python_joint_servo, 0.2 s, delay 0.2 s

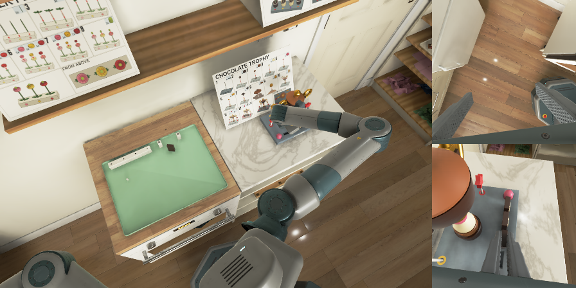R joints 81 117 -102 123 -125 91 -46, 155 -757 934, -27 -48 -84, -84 54 -4, 11. L joints 99 -7 90 91 81 91 95, 560 553 1072, 0 0 -100, 0 -100 0, 128. Torso joints 733. Base. Camera 119 9 2063, 25 -38 -89, -85 -52 -2
right.servo_j([1.410, 2.047, -1.785, 2.146, -2.173, 1.591, -0.802])
right.gripper.move(0.011)
left.servo_j([1.736, -0.114, 1.566, 1.589, 1.406, 1.591, 1.663])
left.gripper.move(0.128)
torso.move(0.733)
base.move(0.000, 0.000, 0.000)

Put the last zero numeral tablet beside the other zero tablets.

right.servo_j([1.411, 2.048, -1.784, 2.139, -2.163, 1.583, -0.811])
right.gripper.move(0.026)
